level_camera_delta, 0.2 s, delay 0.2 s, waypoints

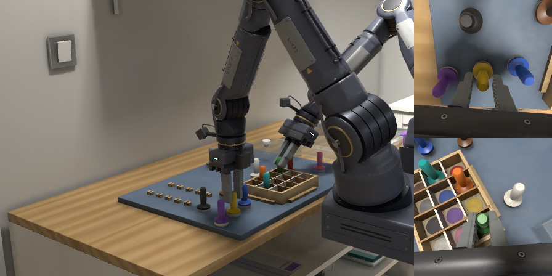R 185 502 1621, -55 79 -27, -43 0 90, 16. L 44 509 1386, 0 100 0, 69 0 73, 28. Base. Camera 575, -1 25 97, 100 4 0

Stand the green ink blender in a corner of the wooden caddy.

R500506500500500500512 L500505500500500501484 B500500500
